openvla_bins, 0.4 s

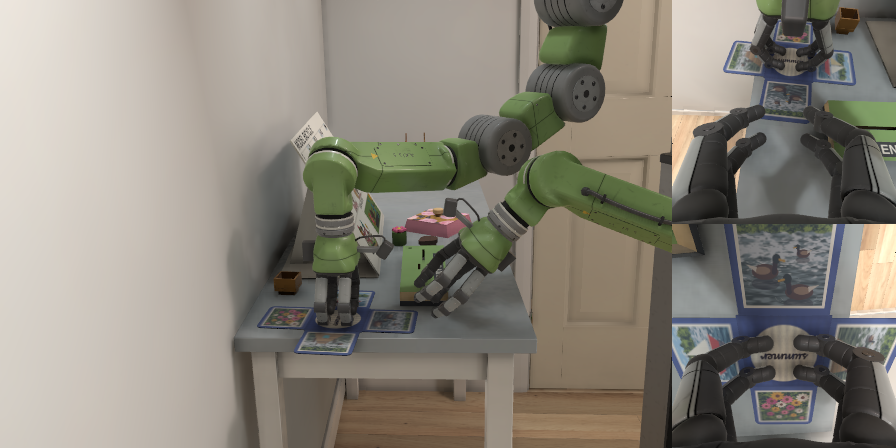R 6 157 1128, 5 96 27, -17 27 -95, 19, tips 18 -17 130, 18 17 130, -18 17 130, -18 -17 130. L 147 111 1087, -67 69 28, 11 -28 95, 42, tips 18 29 147, 18 -29 147, -18 -29 147, -18 29 146. Base. Camera 457, -5 -96 -27

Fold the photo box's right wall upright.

143 129 124 128 120 126 43 128 128 128 128 129 128 128 128 128 128 127 128 128 128 128 128 128 128 84 128 128 128 128 128 128 128 128 128 128 128 128 128 128 128
